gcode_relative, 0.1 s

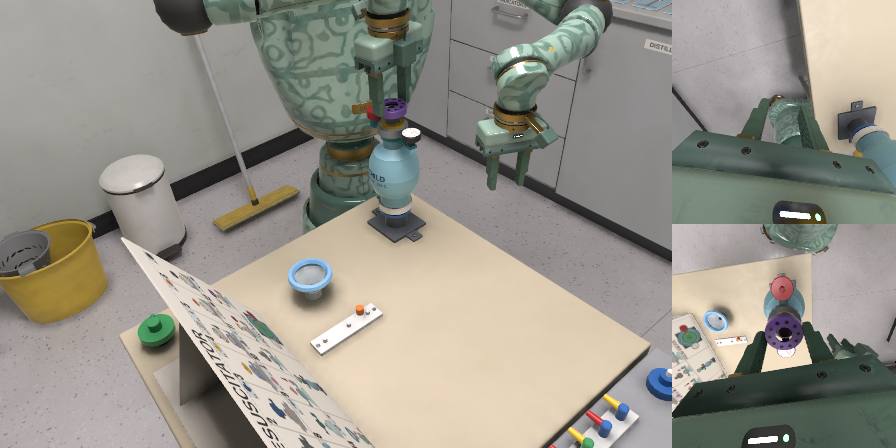R 406 -30 271, 0 0 -100, -43 90 0, 51. L 483 159 103, 0 -1 -100, -13 -99 1, 41. Base. Camera 1212 -322 712, -76 16 -63, 28 95 -10

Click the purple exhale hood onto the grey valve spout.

T1 G91 G1 X0.3 Y0.2 Z-4.1 A0.0 B0.0 C0.0 S40.8
